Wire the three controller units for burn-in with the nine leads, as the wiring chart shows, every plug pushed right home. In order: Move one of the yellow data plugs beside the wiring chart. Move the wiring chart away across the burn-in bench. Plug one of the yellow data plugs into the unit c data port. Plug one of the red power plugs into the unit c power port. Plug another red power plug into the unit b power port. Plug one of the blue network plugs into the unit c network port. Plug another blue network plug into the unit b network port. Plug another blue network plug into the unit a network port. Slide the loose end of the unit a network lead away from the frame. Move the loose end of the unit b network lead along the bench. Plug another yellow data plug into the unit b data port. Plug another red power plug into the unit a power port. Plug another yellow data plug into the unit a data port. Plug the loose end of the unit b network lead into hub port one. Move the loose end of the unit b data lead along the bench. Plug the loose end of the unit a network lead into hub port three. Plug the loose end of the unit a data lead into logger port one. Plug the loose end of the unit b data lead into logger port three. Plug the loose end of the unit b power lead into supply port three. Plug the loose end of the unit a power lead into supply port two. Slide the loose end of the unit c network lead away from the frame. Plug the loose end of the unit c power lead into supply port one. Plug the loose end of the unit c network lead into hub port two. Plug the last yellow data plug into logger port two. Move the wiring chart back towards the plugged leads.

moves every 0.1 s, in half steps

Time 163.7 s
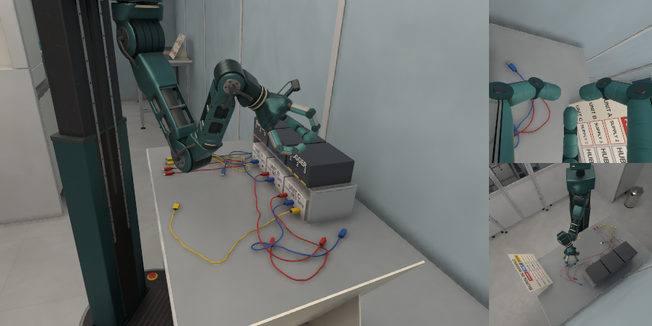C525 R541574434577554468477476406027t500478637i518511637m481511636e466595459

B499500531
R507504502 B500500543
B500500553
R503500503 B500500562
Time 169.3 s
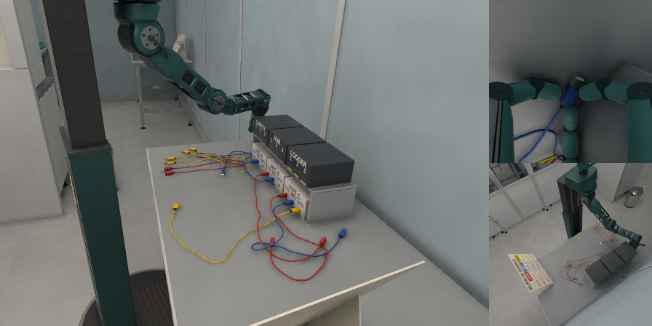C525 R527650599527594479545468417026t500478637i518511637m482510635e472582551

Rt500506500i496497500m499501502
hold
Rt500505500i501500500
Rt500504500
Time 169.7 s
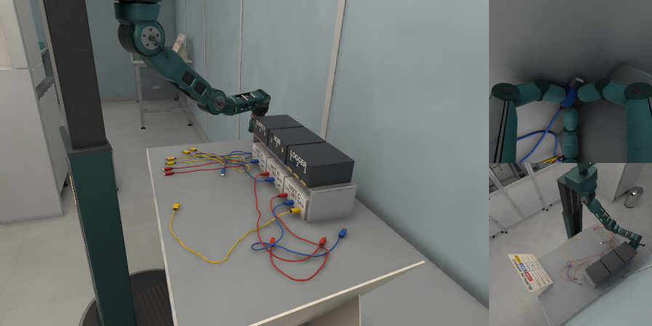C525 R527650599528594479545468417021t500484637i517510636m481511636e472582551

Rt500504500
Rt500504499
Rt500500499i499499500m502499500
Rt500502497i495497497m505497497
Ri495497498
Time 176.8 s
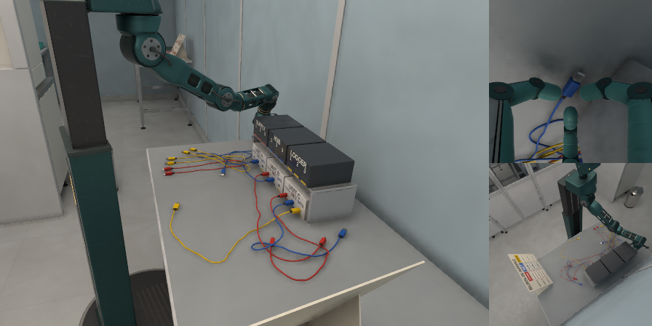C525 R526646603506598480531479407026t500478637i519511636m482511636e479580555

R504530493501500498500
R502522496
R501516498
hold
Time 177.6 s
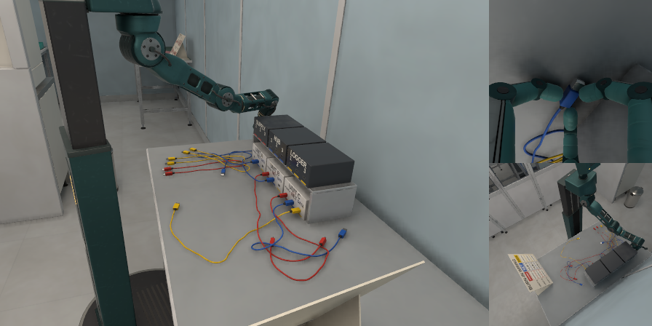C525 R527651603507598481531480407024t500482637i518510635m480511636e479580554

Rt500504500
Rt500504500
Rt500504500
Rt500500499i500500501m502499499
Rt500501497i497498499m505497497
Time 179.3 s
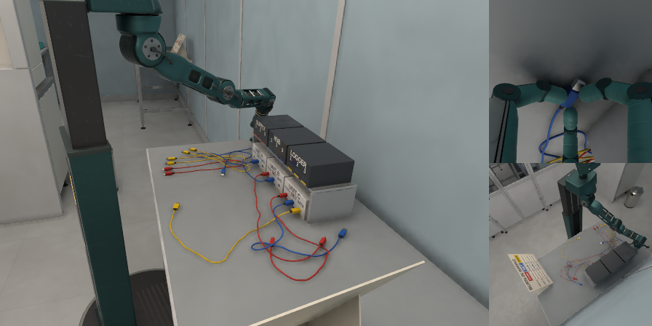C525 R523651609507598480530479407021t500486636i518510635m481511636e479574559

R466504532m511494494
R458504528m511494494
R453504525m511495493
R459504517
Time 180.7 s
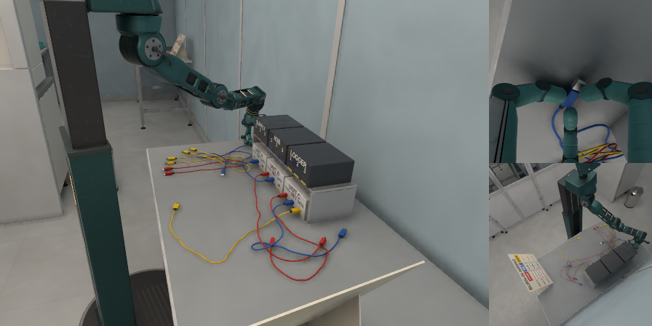C525 R514651616507598481531479407022t500485636i519511634m481511636e473579561

R498504499t500496500i503502501m497502500
Rt500491500i507504502m495503500
Rt500492501i508505503m497502500
Rt500494501i508505503m499500500
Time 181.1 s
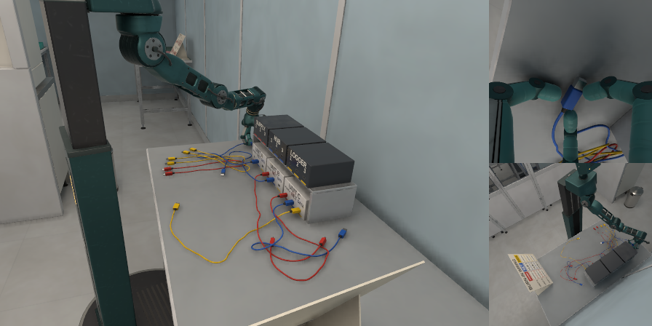C525 R514651616507598480531479407035t500477636i523513635m476514636e472579561

Rt500497501
Ri499500500
Ri496497500
R500494500t500498501i495497500
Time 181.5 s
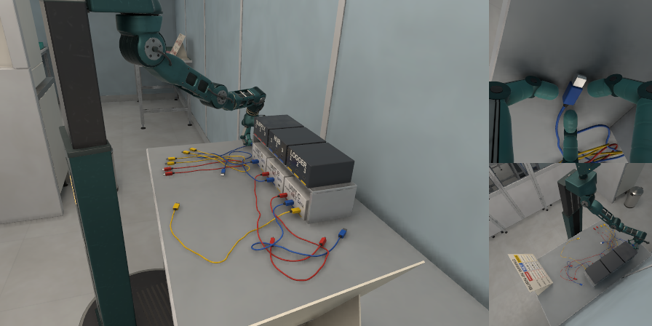C525 R514651615507598480531479407038t500475636i526515637m477513636e472579561

R500482500
R500462500t500499500
R500442500
R500446500t500501500
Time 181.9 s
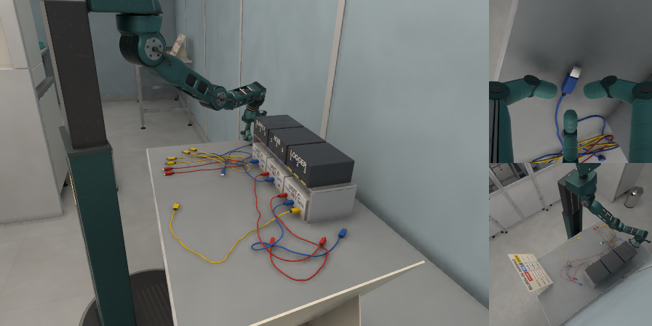C525 R514644615507598481531479407037t500473637i523513637m477513636e472581560

R500470500
hold
hold
hold
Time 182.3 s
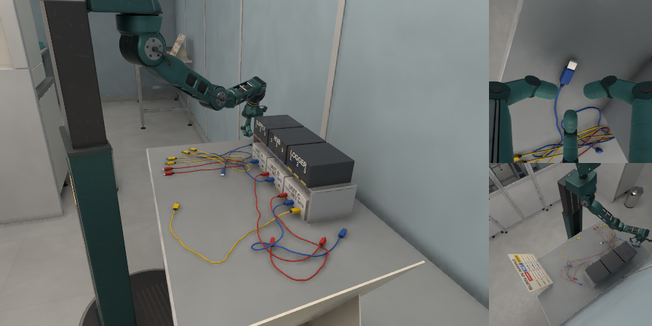C525 R514640615507598480531479407036t500474637i523513637m477513636e472581560

B496500500
B486500500
B471500500
B457500500
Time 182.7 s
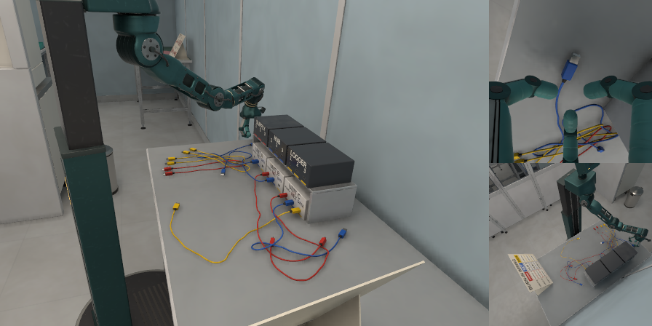C525 R510641613506598480531479407036t500474637i523513637m477513636e467581558

B446500500
B440500500
B439500499
B443500499
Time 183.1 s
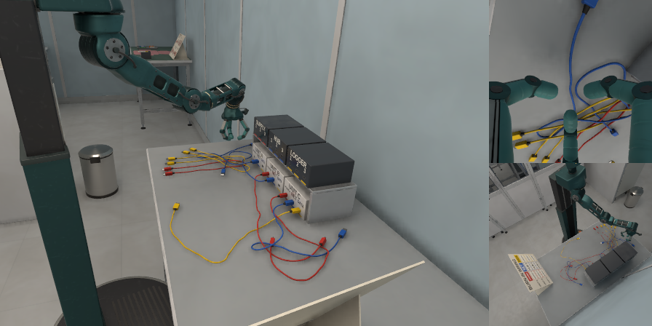C525 R488640600507598480531479407036t500474637i523513637m477513636e447581545

B452500499
B464500500
B479500500
hold
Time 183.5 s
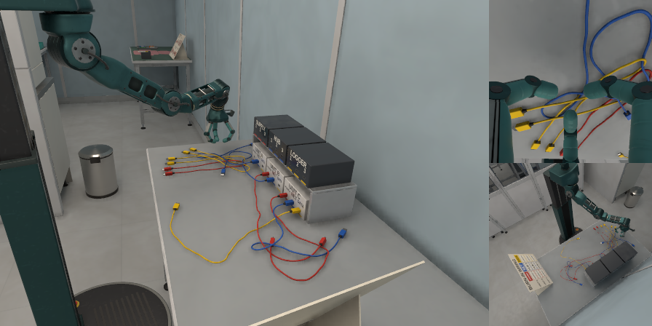C525 R474639591507598481530479407036t500474637i523513637m477513636e433581537

hold
hold
hold
hold
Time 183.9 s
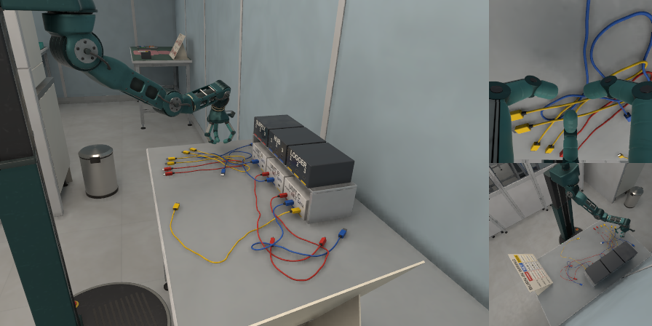C525 R476641592506598480530479407036t500474637i523513637m477513636e433581537

hold
hold
hold
R488486462508506515500t500502500i498499500m501499501
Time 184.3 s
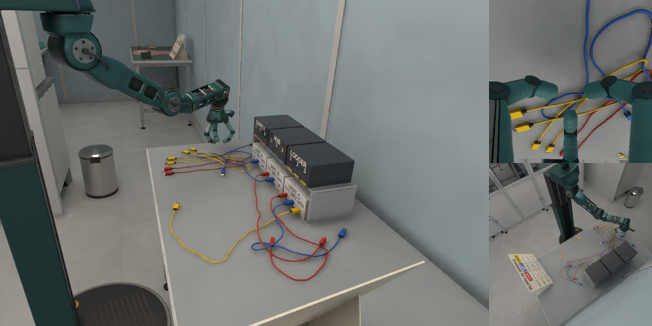C525 R475640592507598480530479407036t500474637i523513637m477513636e433581537

R472466423517512529500t500505500i495497500m504498501
R469458394524520533500
R474458385532528530500t500500499i499499499m501499499
R487474381538534522500t500503498i495497497m505497497
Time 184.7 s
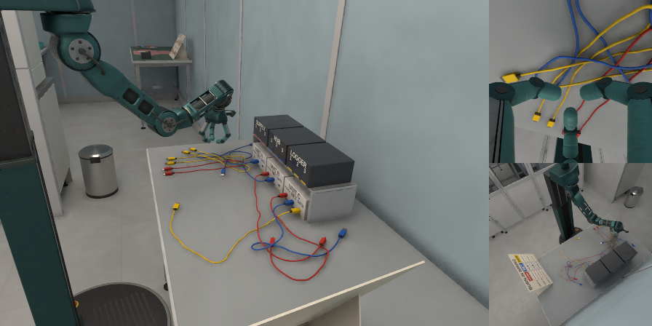C525 R469632574486599498520501402028t500478637i519511637m480512637e432596519

R503494380541536508500t500501500i499500500m502499500
R522516383540534496500t500503499i495497498m505497498
R539536385540530487500t500506497i491495495m509495495
R553550390537526481500t500499501i501501501m499501501
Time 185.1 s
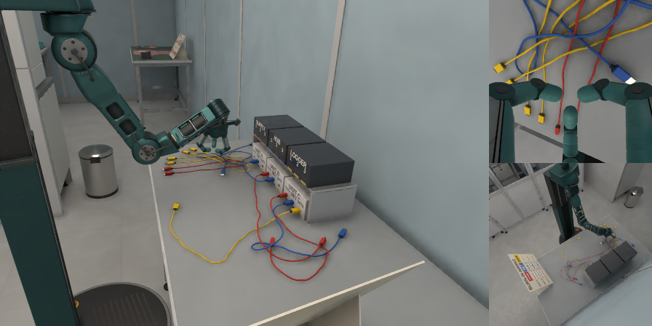C525 R474634550490595531497531405019t500481635i514508634m485509634e421610496

R559558395533524479500
R546546425522518484500
R521524464509508491500
hold
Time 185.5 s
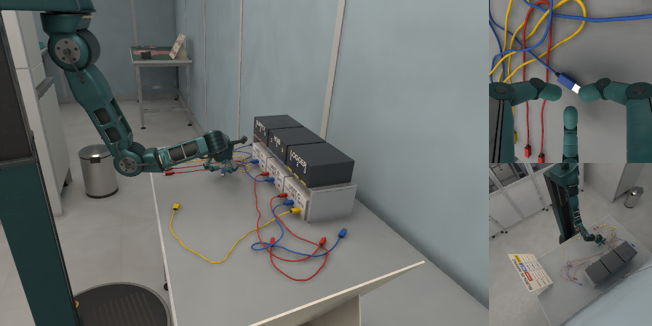C525 R483643535505588547490547412025t500479637i518510636m482510636e414614486

R499500502
hold
R502504510500498500500t500496500i504502500m497502500
R502512526500494500500
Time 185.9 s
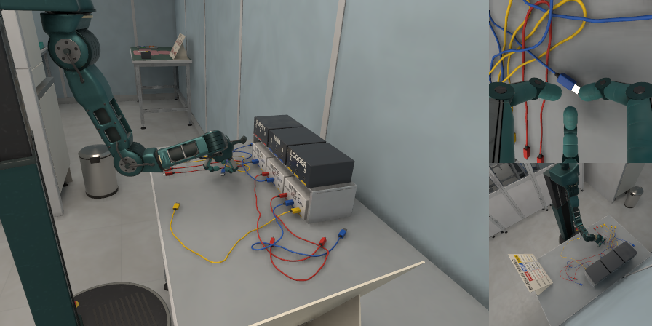C525 R483643536505588547491547412026t500478637i518511637m481511637e414614486

R503516533499492502500
R502518530
R502520522500498500500
R501520512
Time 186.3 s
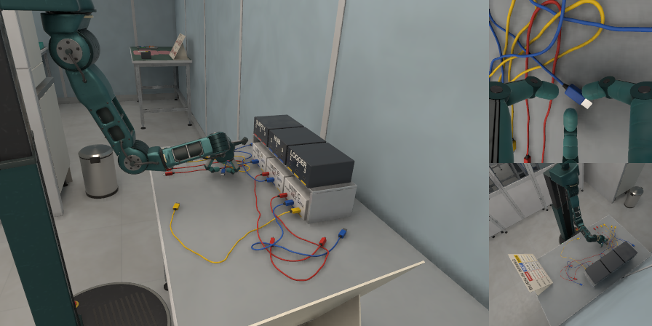C525 R484647542503589546494546412033t500475637i521512637m479512637e417613488

R500518504
R498518499
R498512499
hold
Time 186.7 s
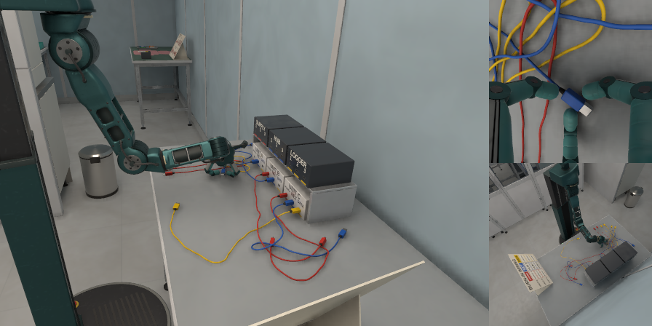C525 R484650542503588547494547412033t500475637i521512636m479512637e416613489

R500502500
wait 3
Rt500502499
Rt500507499i496498500m504498500
Rt500506500
Ri496498500m504498500
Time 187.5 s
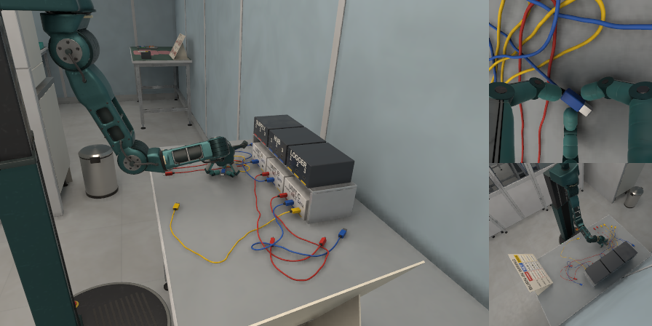C525 R484650542503589546494546412026t500480636i519511636m481511636e416613489

Rt500503500i496498500m504498500
Rt500503500i496498500m504498500
Rt500503500i496498500m504498500
Rt500504500i496498500m504498500
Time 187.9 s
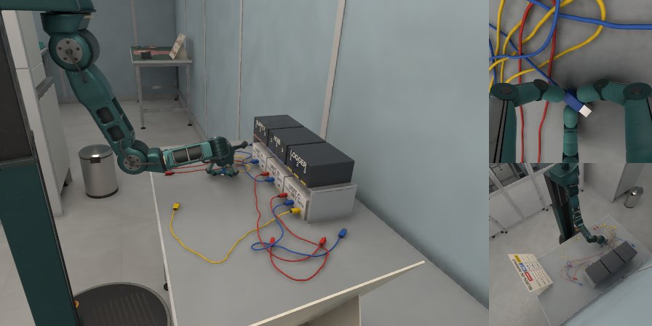C525 R484651542503588546494547412018t500483637i515509636m485509637e416613489

Rt500499500i498499500m501500500
Rt500503497i495497496m506497496
Rt500507494i489494491m511494491
Rt500510493i486492488m515491488
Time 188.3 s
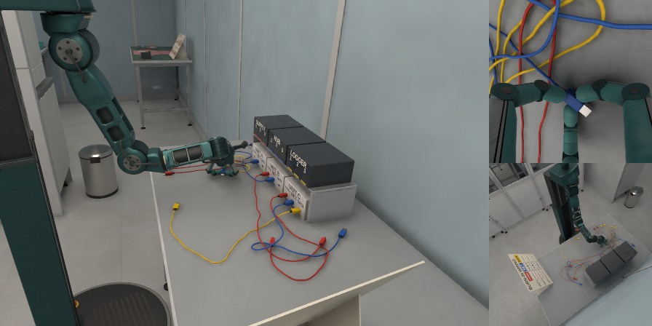C525 R484651542503588547494547412016t500484636i515508636m485509637e416613489

Ri486492489
hold
hold
hold
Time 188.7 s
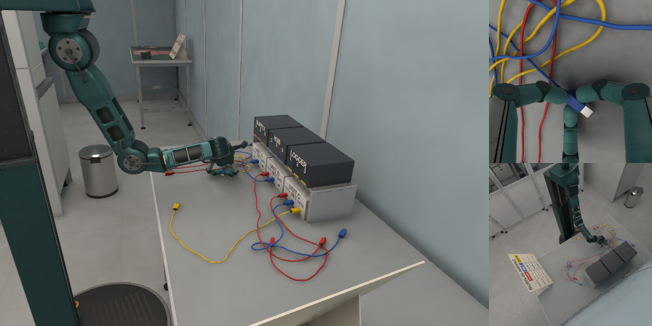C525 R484650542503588546494547412015t500486635i515508636m485509637e416613489

Rt500507495
R500496500
R497472496
R492448485
R477434452504506497500
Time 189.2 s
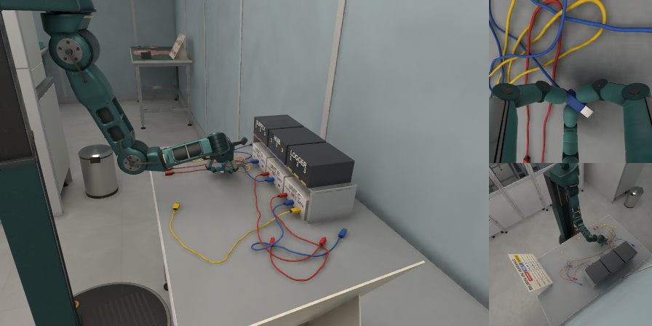C525 R483645541503589546494546412015t500486635i515508636m485509637e416613488

R459442418504512497500
R449474395503514499500
R447510394500514500500
R457544413498512504500
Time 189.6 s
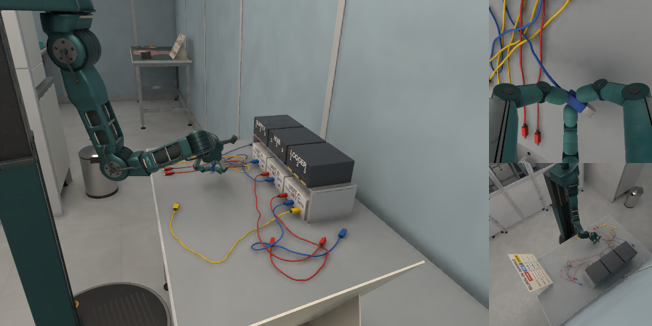C525 R474639522509587548487548414015t500487635i515508636m485509637e403616483

R470560440497510505500i485492488
R485556468i485492488m516492487
R495540488i485493488m516492487
R499520497498500499500t500505496i485493488m516492487
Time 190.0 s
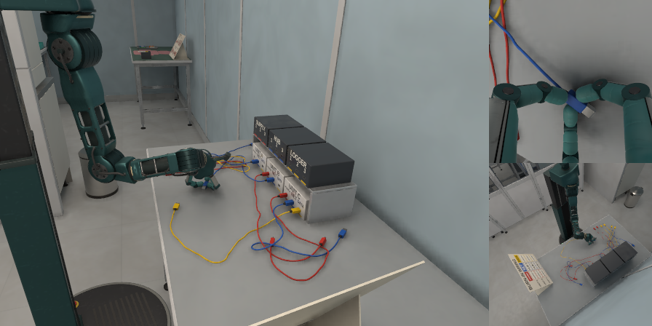C525 R470650514509588547482547414015t500487635i515508636m485509637e397617482

Ri485493488m516492487
Ri485493489m516493488
Ri484493489m516493488
Rt500504498i489495493m512495492
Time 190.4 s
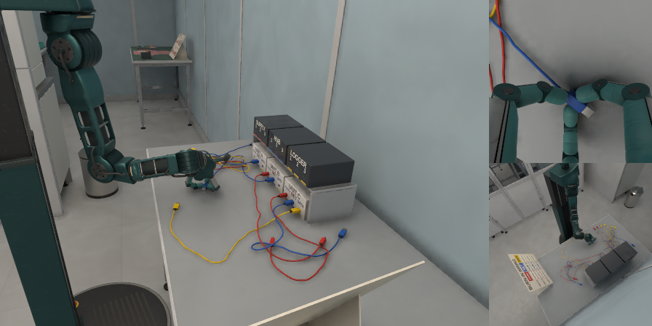C525 R470650513509588546482547414015t500487635i515508636m485509637e397618482

Rt500501499i496498498m504498498
Rt500499500i501500500m499500500
Rt500498500i501501500m499501500
Rt500497500i502501500m498501500
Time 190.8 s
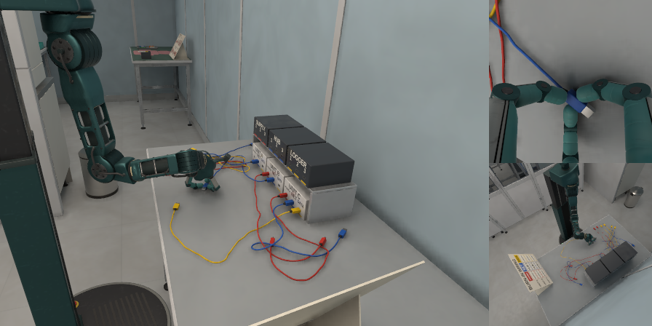C525 R470650513509588546482547413017t500486635i515509636m484509637e397618482

Rt500497500i503502500m497502500
Rt500497500i503502500m497502500
Rt500496501i502501500m498501500
Rt500496501
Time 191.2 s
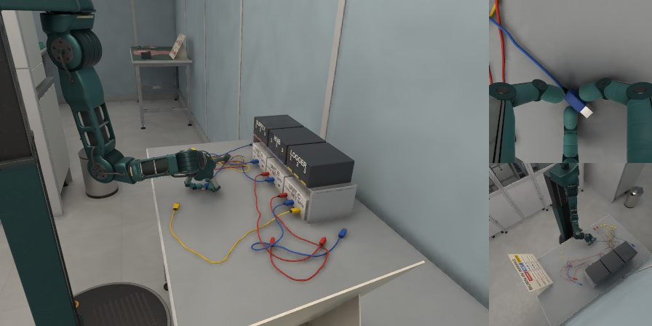C525 R470650513509588546482547414024t500481635i518510637m482511637e397618482

Rt500497501
R501498498
R499488488
R496478478
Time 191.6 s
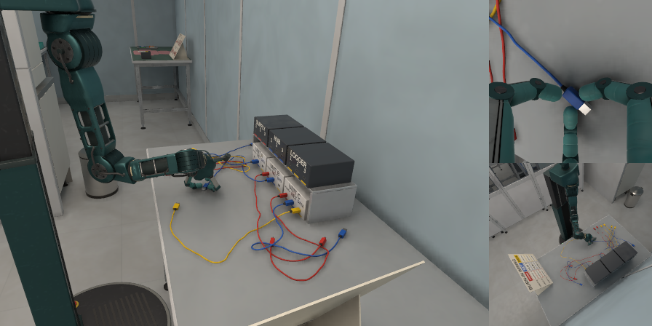C525 R470649512510588546482547414025t500479636i518510637m482511637e397617482

R494466468
R492462467
R496474478
hold
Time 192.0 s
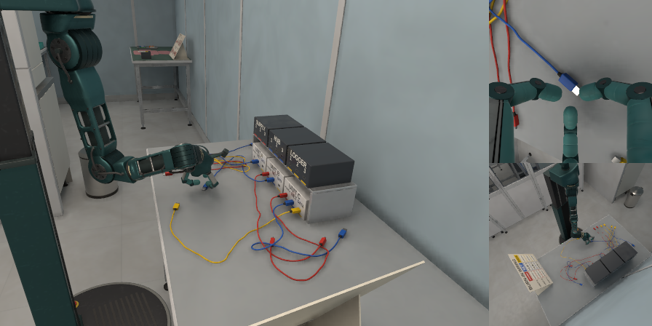C525 R469643506510588546482547414025t500479636i518510637m482511637e398617481

hold
R495498509497500501500
R480480544486496506500t500498501i501501500m499501500
R461462584475490509500
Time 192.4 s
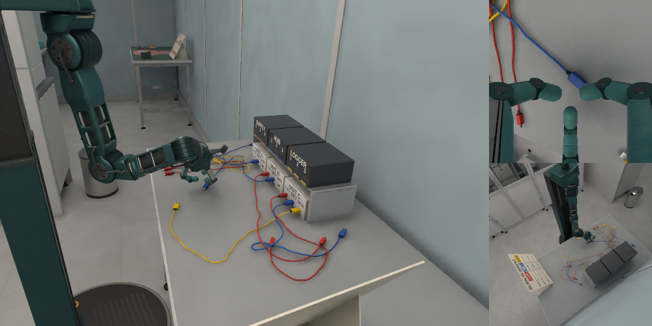C525 R466640512506591540483541410026t500479636i519511637m481511637e398617481

R454456607468488510500
R453458613465486507500
R455466614463484501500
R457474617463482494500
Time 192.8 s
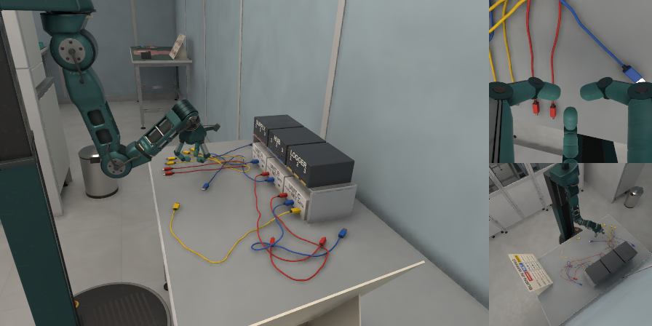C525 R456633534501599515492515401028t500478637i519511637m481511637e402617488

R460488621463482485500
R461500624465482477500
R457514622466482469500
R456522619472484463500
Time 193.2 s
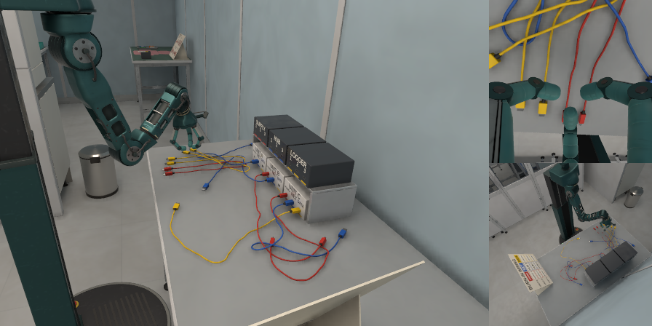C525 R448634559518598489504489401028t500478637i519511637m481511637e405614504

R454530616476488460500
R453534613479492458500
R449536611484494458500
R449534602487496460500
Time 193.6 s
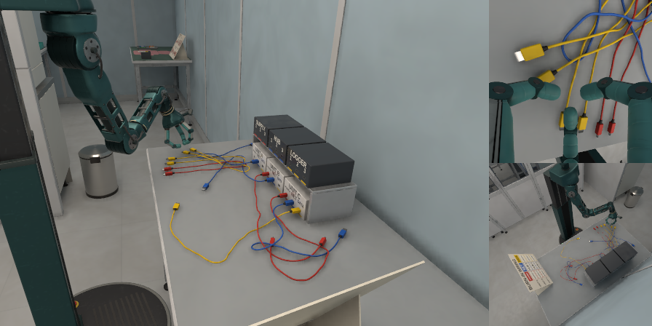C525 R438640582546585477503472404028t500478637i519511637m481511637e397610517

R466522566493496474500
R487510525
hold
hold
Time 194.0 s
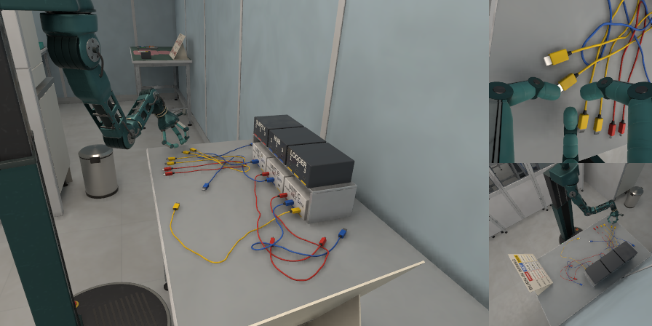C525 R435642588553581476502470405028t500477637i519511637m481511637e394608522

hold
hold
hold
R503502499
